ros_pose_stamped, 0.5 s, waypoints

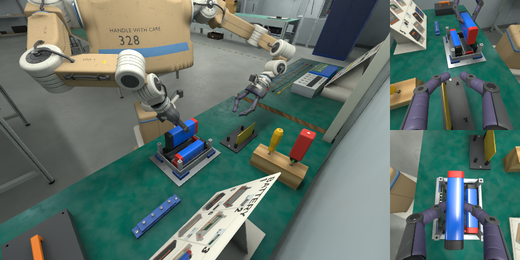R 335 46 153, -16 47 -87, 94 34 1, 28, tips 0 -23 145, 0 22 146. L 348 304 172, 14 -75 -64, -98 -18 0, 18, tips 0 18 146, 0 -17 147. Base. Camera 845 -132 578, -70 33 -63, 41 91 2
right_pose: {position: {x: 0.3348, y: 0.0460, z: 0.1534}, orientation: {x: -0.554, y: -0.792, z: -0.151, w: 0.209}}
right_gripper: {position: 0.0281}
right_thumb: {thumb_x: 0.0000, thumb_y: -0.0226, thumb_z: 0.1451}
right_index: {index_x: 0.0000, index_y: 0.0221, index_z: 0.1460}
left_pose: {position: {x: 0.3479, y: 0.3040, z: 0.1721}, orientation: {x: 0.695, y: -0.582, z: 0.324, w: 0.270}}
left_gripper: {position: 0.0178}
left_thumb: {thumb_x: 0.0000, thumb_y: 0.0176, thumb_z: 0.1461}
left_index: {index_x: 0.0000, index_y: -0.0168, index_z: 0.1465}
base: {forward: 0.0000, left: 0.0000, turn_left: 0.000}

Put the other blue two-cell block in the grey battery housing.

right_pose: {position: {x: 0.3354, y: 0.0460, z: 0.1116}, orientation: {x: -0.553, y: -0.793, z: -0.153, w: 0.206}}
right_gripper: {position: 0.0131}
right_thumb: {thumb_x: 0.0000, thumb_y: 0.0054, thumb_z: 0.1321}
right_index: {index_x: 0.0000, index_y: -0.0188, index_z: 0.1237}
left_pose: {position: {x: 0.3479, y: 0.3042, z: 0.1721}, orientation: {x: 0.695, y: -0.582, z: 0.324, w: 0.270}}
left_gripper: {position: 0.0176}
left_thumb: {thumb_x: 0.0000, thumb_y: 0.0172, thumb_z: 0.1463}
left_index: {index_x: 0.0000, index_y: -0.0172, index_z: 0.1466}
base: {forward: 0.0000, left: 0.0001, turn_left: 0.000}
